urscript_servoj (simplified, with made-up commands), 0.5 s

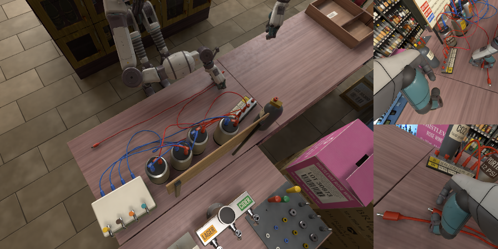R joints 84 21 -73 106 24 -84 79, 702 121 5, 0 15 -99, 100 0 0, 13, tips 24 34 134, 26 82 135, 9 54 93. L joints 147 70 -109 98 110 -60 -16, 738 385 323, 0 0 -100, -75 66 0, 11, tips 24 -36 133, 26 -80 135, 9 -55 93. Torso joints 413. Base. Camera 1218 -566 1184, -31 27 -91, 58 81 4
right: servoj([1.4642, 0.3683, -1.2794, 1.8507, 0.4256, -1.4702, 1.3713])
right: rq_move(226)
right: set_thumb([0.024, 0.034, 0.134])
right: set_index([0.026, 0.082, 0.135])
right: set_middle([0.009, 0.054, 0.093])
left: servoj([2.5613, 1.2135, -1.9053, 1.7107, 1.9203, -1.0402, -0.2868])
left: rq_move(232)
left: set_thumb([0.024, -0.036, 0.133])
left: set_index([0.026, -0.080, 0.135])
left: set_middle([0.009, -0.055, 0.093])
set_torso([0.413])
set_base([0.000, 0.000, 0.0000])

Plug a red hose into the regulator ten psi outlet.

right: servoj([1.4592, 0.3811, -1.2604, 1.8230, 0.4067, -1.4901, 1.4098])
right: set_middle([0.008, 0.055, 0.093])
left: set_middle([0.008, -0.055, 0.092])
